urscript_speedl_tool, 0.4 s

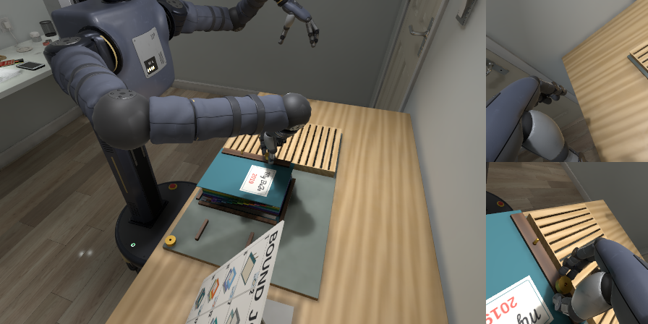R 63 483 585, 0 100 0, -17 0 98, 27, tips 15 26 124, 23 68 126, 7 68 126, -10 40 66, -22 40 59. L 190 329 1037, 0 100 0, -96 0 29, 96, tips 15 12 123, 21 -106 124, 4 -106 125, -12 -107 122, -28 -104 102. Base. Camera 578, -1 65 76, 100 2 0

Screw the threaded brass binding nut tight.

speedl(in_tool([-0.003, -0.002, 0.002, -0.01, -0.01, -2.07]), a=5) # right
rq_move(184) # right
set_thumb([0.000, 0.000, 0.000]) # right
set_index([0.000, 0.000, 0.000]) # right
set_middle([0.000, 0.000, 0.000]) # right
set_ring([0.000, 0.000, 0.000]) # right
set_little([0.000, 0.000, 0.000]) # right
speedl(in_tool([0.000, 0.000, 0.000, 0.00, 0.00, 0.00]), a=5) # left
rq_move(0) # left
set_thumb([0.000, 0.000, 0.000]) # left
set_index([0.000, 0.000, 0.000]) # left
set_middle([0.000, 0.000, 0.000]) # left
set_ring([0.000, 0.000, 0.000]) # left
set_little([0.000, 0.000, 0.000]) # left
set_base([0.000, 0.000, 0.000])
